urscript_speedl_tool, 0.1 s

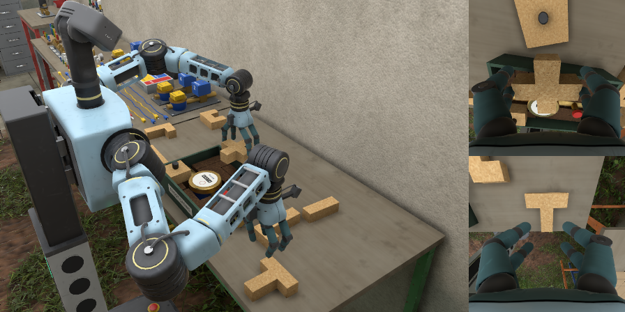R 54 701 739, 0 100 0, 55 0 -84, 46, tips 19 -31 131, 19 31 131, -19 31 131, -19 -31 131. L -2 717 1220, 0 100 0, 67 0 -75, 98, tips 19 57 131, 19 -57 131, -19 -62 130, -19 62 130. Base. Camera 1660, -2 53 85, 100 3 0

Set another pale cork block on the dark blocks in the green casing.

speedl(in_tool([0.000, 0.000, 0.000, 0.00, 0.00, 0.00]), a=5) # right
rq_move(149) # right
set_thumb([0.000, 0.000, 0.000]) # right
set_index([0.000, 0.000, 0.000]) # right
set_middle([0.000, 0.000, 0.000]) # right
set_ring([0.000, 0.000, 0.000]) # right
speedl(in_tool([-0.140, 0.195, 0.009, 0.00, 0.00, 0.41]), a=5) # left
rq_move(29) # left
set_thumb([0.000, 0.000, 0.000]) # left
set_index([0.000, 0.000, 0.000]) # left
set_middle([0.000, 0.014, 0.002]) # left
set_ring([0.000, -0.017, 0.000]) # left
set_base([0.000, 0.000, 0.00])
